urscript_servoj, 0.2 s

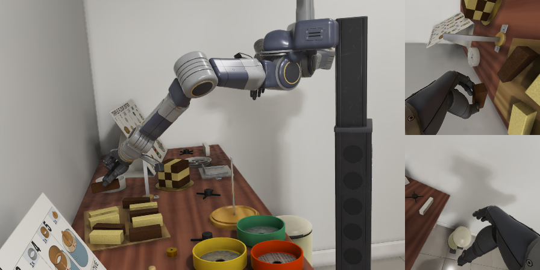R joints 97 93 -72 133 67 -106 104, 319 -404 287, 12 5 -99, 29 -96 -1, 96, tips 15 -12 123, 21 106 124, 4 106 125, -13 107 122, -28 104 102. L joints 54 91 -130 75 50 7 -10, 637 330 106, 66 29 -69, -40 92 0, 23, tips 16 -27 124, 24 -66 125, 6 -65 125, -10 -41 60, -21 -41 55. Torso joints 610. Base. Camera -161 1474 515, 36 -91 -20, -93 -35 -7
servoj([1.6998, 1.6171, -1.2508, 2.3191, 1.1682, -1.8427, 1.8148]) # right
rq_move(0) # right
set_thumb([0.015, -0.012, 0.123]) # right
set_index([0.021, 0.106, 0.124]) # right
set_middle([0.004, 0.106, 0.125]) # right
set_ring([-0.013, 0.107, 0.122]) # right
set_little([-0.028, 0.104, 0.102]) # right
servoj([0.9463, 1.5925, -2.2631, 1.3145, 0.8640, 0.1164, -0.1732]) # left
rq_move(193) # left
set_thumb([0.016, -0.027, 0.124]) # left
set_index([0.024, -0.066, 0.125]) # left
set_middle([0.006, -0.065, 0.125]) # left
set_ring([-0.010, -0.041, 0.060]) # left
set_little([-0.021, -0.041, 0.055]) # left
set_torso([0.610])
set_base([0.000, 0.000, 0.0000])

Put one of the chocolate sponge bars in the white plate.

servoj([0.9817, 1.6972, -2.1947, 1.4636, 0.6823, 0.0225, 0.0584]) # left
rq_move(233) # left
set_thumb([0.015, -0.031, 0.124]) # left
set_index([0.024, -0.064, 0.125]) # left
set_middle([0.006, -0.064, 0.125]) # left
set_little([-0.021, -0.041, 0.054]) # left
